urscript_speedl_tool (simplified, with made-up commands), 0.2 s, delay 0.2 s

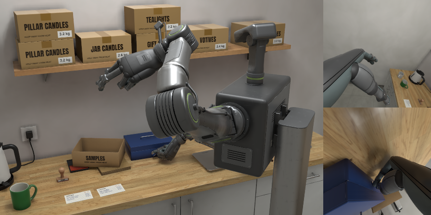R -42 990 1997, -85 23 47, -12 78 -61, 0, tips 9 52 145, 23 47 141, 8 54 74, -12 51 67, -26 50 60. L -139 333 1180, -48 73 49, 77 8 63, 114, tips 18 13 147, 28 -124 148, 8 -124 149, -12 -48 79, -26 -46 71. Camera 1029, 0 34 94, 100 1 0

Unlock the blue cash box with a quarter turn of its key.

right: speedl(in_tool([0.004, 0.006, -0.002, 0.00, 0.00, 0.00]), a=5)
right: rq_move(255)
right: set_thumb([-0.011, -0.041, 0.023])
right: set_index([-0.001, 0.040, 0.025])
right: set_middle([0.000, 0.009, -0.019])
right: set_ring([0.000, 0.007, -0.017])
right: set_little([-0.003, 0.006, -0.011])
left: speedl(in_tool([-0.001, 0.000, -0.001, 0.00, 0.00, 0.00]), a=5)
left: rq_move(0)
left: set_thumb([0.000, 0.000, 0.000])
left: set_index([0.000, 0.000, 0.000])
left: set_middle([0.000, 0.000, 0.000])
left: set_ring([0.000, 0.000, 0.000])
left: set_little([0.000, 0.000, 0.000])
